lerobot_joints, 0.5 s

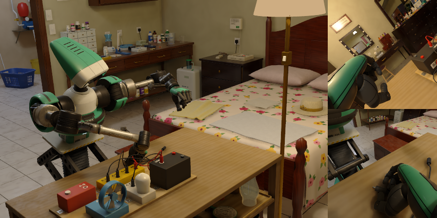R joints 114 12 -116 68 -27 88 114, 444 -4 4, -47 -29 -83, -50 86 -1, 12, tips 18 28 106, 17 66 107, 6 44 75, -10 40 66, -21 39 59. L joints 127 78 -94 120 67 -38 36, 604 222 228, 52 -19 -84, -78 31 -55, 11, tips 18 -28 106, 17 -65 108, 7 -43 74, -10 -40 66, -22 -39 60. Torso joints 130. Camera 1810 -1114 815, -67 67 -31, 72 69 -5
{"right_j1.pos": 114.4, "right_j2.pos": 12.3, "right_j3.pos": -116.2, "right_j4.pos": 68.0, "right_j5.pos": -27.3, "right_j6.pos": 88.2, "right_j7.pos": 113.7, "right_grip.pos": 13, "right_thumb_x.pos": 17.6, "right_thumb_y.pos": 27.9, "right_thumb_z.pos": 106.0, "right_index_x.pos": 17.4, "right_index_y.pos": 66.2, "right_index_z.pos": 107.3, "right_middle_x.pos": 6.4, "right_middle_y.pos": 44.0, "right_middle_z.pos": 74.7, "right_ring_x.pos": -10.0, "right_ring_y.pos": 40.2, "right_ring_z.pos": 66.1, "right_little_x.pos": -21.1, "right_little_y.pos": 38.7, "right_little_z.pos": 59.4, "left_j1.pos": 127.3, "left_j2.pos": 78.2, "left_j3.pos": -94.4, "left_j4.pos": 120.2, "left_j5.pos": 66.8, "left_j6.pos": -38.2, "left_j7.pos": 36.0, "left_grip.pos": 11, "left_thumb_x.pos": 17.7, "left_thumb_y.pos": -28.4, "left_thumb_z.pos": 106.0, "left_index_x.pos": 17.4, "left_index_y.pos": -65.5, "left_index_z.pos": 107.8, "left_middle_x.pos": 6.6, "left_middle_y.pos": -43.3, "left_middle_z.pos": 73.9, "left_ring_x.pos": -9.6, "left_ring_y.pos": -40.4, "left_ring_z.pos": 65.9, "left_little_x.pos": -21.5, "left_little_y.pos": -39.3, "left_little_z.pos": 59.8, "t1.pos": 129.8}

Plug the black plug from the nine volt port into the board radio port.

{"right_j1.pos": 113.5, "right_j2.pos": 11.9, "right_j3.pos": -116.5, "right_j4.pos": 67.3, "right_j5.pos": -27.7, "right_j6.pos": 87.9, "right_j7.pos": 113.0, "right_grip.pos": 13, "right_thumb_x.pos": 17.4, "right_thumb_y.pos": 27.8, "right_thumb_z.pos": 106.2, "right_index_x.pos": 17.7, "right_index_y.pos": 66.4, "right_index_z.pos": 107.3, "right_middle_x.pos": 6.4, "right_middle_y.pos": 44.1, "right_middle_z.pos": 74.9, "right_ring_x.pos": -10.0, "right_ring_y.pos": 40.3, "right_ring_z.pos": 66.1, "right_little_x.pos": -20.8, "right_little_y.pos": 38.6, "right_little_z.pos": 59.3, "left_j1.pos": 127.2, "left_j2.pos": 78.2, "left_j3.pos": -94.4, "left_j4.pos": 120.1, "left_j5.pos": 66.8, "left_j6.pos": -38.2, "left_j7.pos": 36.0, "left_grip.pos": 11, "left_thumb_x.pos": 17.7, "left_thumb_y.pos": -27.6, "left_thumb_z.pos": 106.5, "left_index_x.pos": 17.5, "left_index_y.pos": -66.2, "left_index_z.pos": 108.0, "left_middle_x.pos": 6.6, "left_middle_y.pos": -43.3, "left_middle_z.pos": 74.0, "left_ring_x.pos": -9.7, "left_ring_y.pos": -40.4, "left_ring_z.pos": 65.9, "left_little_x.pos": -21.7, "left_little_y.pos": -39.1, "left_little_z.pos": 59.9, "t1.pos": 129.9}
